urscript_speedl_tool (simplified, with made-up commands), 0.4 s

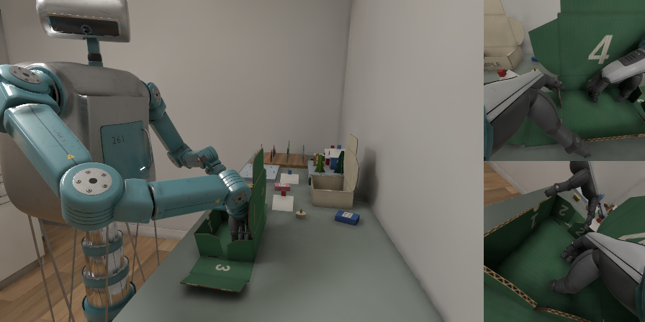R -1 395 686, 1 100 0, 30 0 95, 53, tips 16 11 124, 21 79 125, 4 79 125. L -22 352 817, 0 77 -64, -100 -4 -4, 96, tips 16 26 115, 24 -106 124, 2 -112 122. Base. Camera 412, 0 23 97, 100 -1 0

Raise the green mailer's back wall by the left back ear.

right: speedl(in_tool([0.000, 0.000, 0.000, 0.00, 0.00, 0.00]), a=5)
right: rq_move(152)
right: set_thumb([0.000, 0.000, 0.000])
right: set_index([0.000, 0.000, 0.000])
right: set_middle([0.000, 0.000, 0.000])
left: speedl(in_tool([0.000, 0.000, 0.000, 0.00, 0.00, 0.00]), a=5)
left: rq_move(0)
left: set_thumb([-0.001, -0.014, 0.006])
left: set_index([0.000, 0.012, 0.005])
left: set_middle([0.000, 0.008, 0.003])
set_base([0.000, 0.000, 0.000])
